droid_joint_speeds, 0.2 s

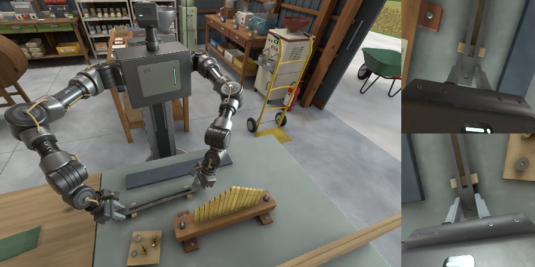R joints 95 46 -119 78 -50 26 43, 587 -354 25, 4 38 -92, 100 -10 0, 32. L joints 88 0 -108 54 -55 22 55, 619 -29 26, -4 -39 -92, -99 10 0, 32. Torso joints 709. Base. Camera 1016 -230 769, -65 35 -67, 45 89 3

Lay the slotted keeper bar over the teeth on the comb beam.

[0.03, 0.02, 0.01, 0.05, -0.02, -0.01, 0.02, 1.00, 0.03, 0.02, 0.02, 0.04, -0.02, -0.01, 0.02, 1.00, 0.000, 0.000, 0.000, 0.00]
